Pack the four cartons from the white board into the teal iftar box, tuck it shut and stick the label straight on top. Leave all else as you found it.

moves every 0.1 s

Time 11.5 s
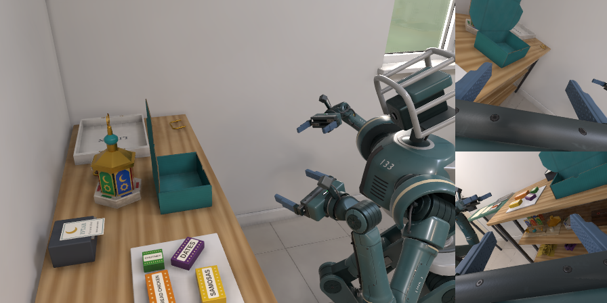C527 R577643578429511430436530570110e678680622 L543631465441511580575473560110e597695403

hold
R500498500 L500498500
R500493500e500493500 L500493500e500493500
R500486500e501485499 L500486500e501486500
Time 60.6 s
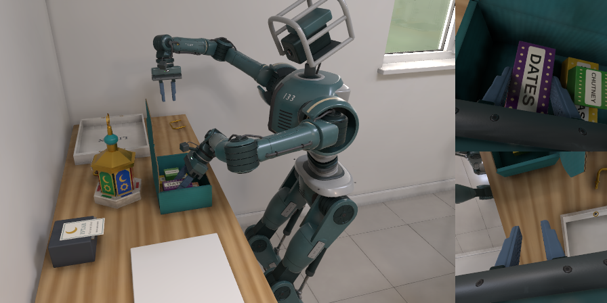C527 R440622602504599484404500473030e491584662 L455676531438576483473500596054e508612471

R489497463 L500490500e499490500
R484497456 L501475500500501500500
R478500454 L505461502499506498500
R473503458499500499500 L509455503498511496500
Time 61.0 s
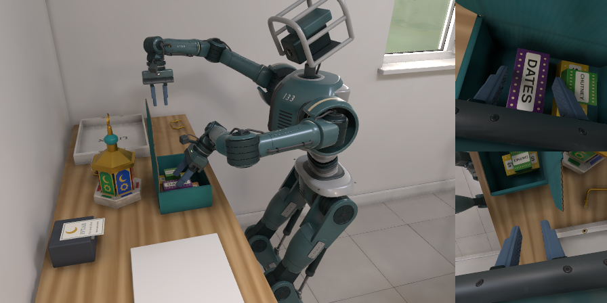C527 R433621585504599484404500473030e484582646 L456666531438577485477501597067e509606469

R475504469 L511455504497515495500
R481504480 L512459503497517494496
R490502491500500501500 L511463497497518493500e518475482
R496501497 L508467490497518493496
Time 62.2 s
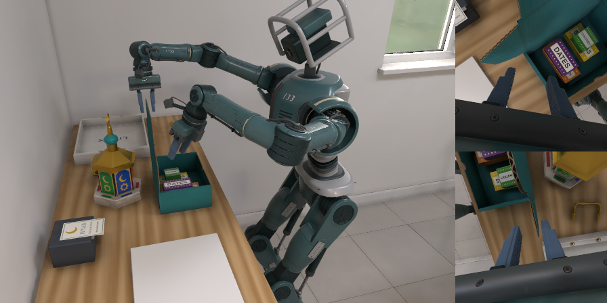C527 R425623575505599483404500473030e479583632 L460630504461591514554510584047e535592445

L497482462496519493496
L497483462496519494496
L496485468496519494496
L494488476496519494496
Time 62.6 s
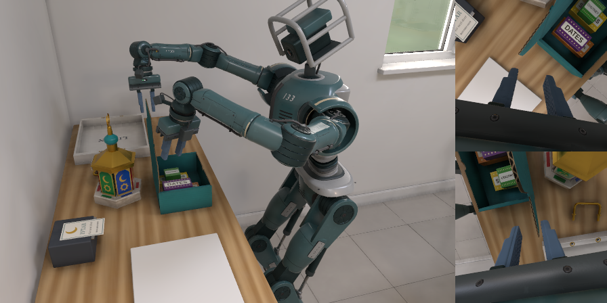C527 R425623575505599483404500473030e479583632 L459622489474595518575508565039e536592445

L490493490496518494496
L486498503496518494496
L481504517496518494495
L479507526496518494500
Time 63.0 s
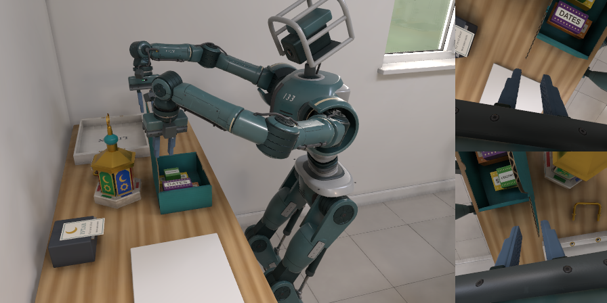C527 R425623576505599484404500473030e479583632 L453621489487597519591504542030e526590453

L482508525497514495500
L487506519498510497500
L494503510499505499500
hold
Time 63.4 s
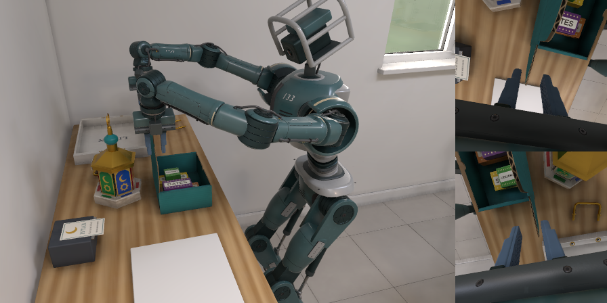C527 R425623576505599483404500473030e479583632 L447623497495598517596500527030e517590462

L500500500500500500500
hold
hold
R497512500500501500496 L499507501500501500496e500499500
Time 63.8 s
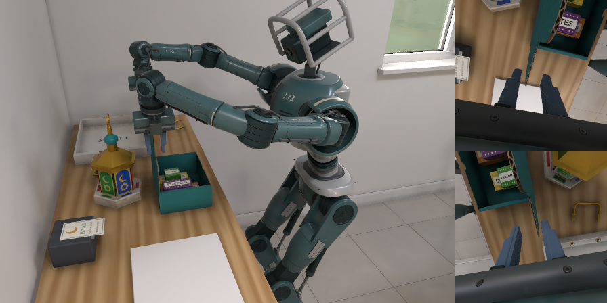C527 R425623575505598483404500473028e480583632 L447624497495598517596500527029e517590462

R494523500500502500500 L498515502
R495529499500502500496 L497521503500500500496
R498525498 L498523503
R502515498500504500496 L500515503500496501496
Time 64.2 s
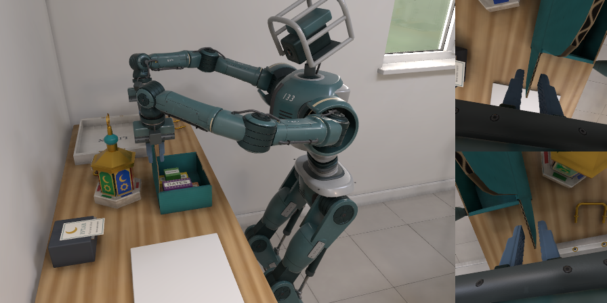C527 R424634575504599483403500475018e478588633 L446632498495598517596500527018e517592462

R504505500500509500500 L503505502500491501500
R506500501500514500496 L505500502500486501496
R506499501500518500500 L506499503500483500500
R507499500500519501496 L506500504500481501496
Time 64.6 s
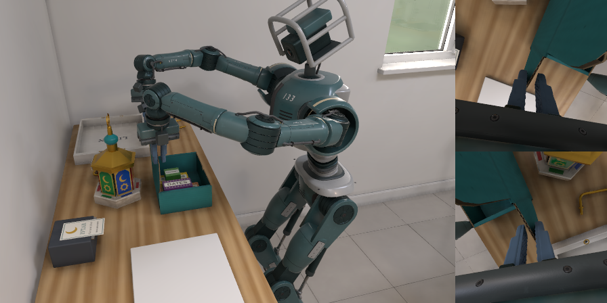C527 R426634575500598483400499497010e479587637 L448633500491598515588501547010e519592459

R508500500500519501500e507490513 L507500504500480501500
R509500500500520501497e506492512 L507500504500480502497
R509500499499520501500e506492511 L507500505500480502500
R509500499499520501500e506493510 L507500505500481502497
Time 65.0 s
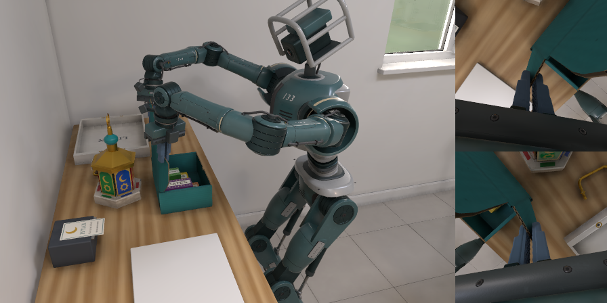C527 R429635575492598482403497525005e482584642 L451633502485598512571503570004e522591456

R509500499499520501500 L507500506500481502500
R509501499499520501497 L506500505500480503500
R509501498498519501500 L506501506500480503500
R508501499498520502500 L506501506501480503500
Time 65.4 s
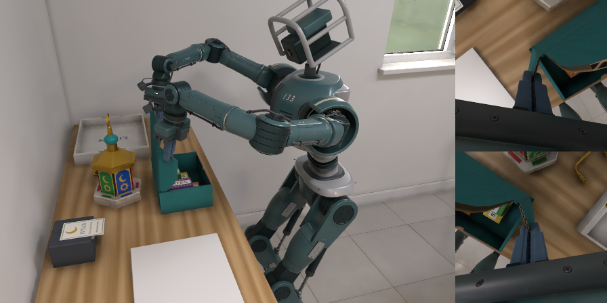C527 R434635574485597483414495551002e484581645 L454633504478597507549505587002e524590455

R508502499498520502500 L506501506501480504505
R508502498498520502500 L506501507501480504500
R508502498497520502505 L506502507501480505500e503492500
R508503498497520502500 L505502507501481505500
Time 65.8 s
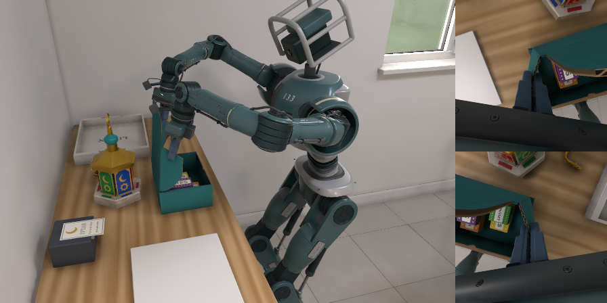C527 R437635573475596485431494573003e486578647 L457634507472596501522505597002e525588454

R508503498497520502500 L505502508501481505500
R508503497497520503500 L505502508501481506500
R508504497496520503500 L505503509502481506500
R507504497495520503500 L504503509502481506500
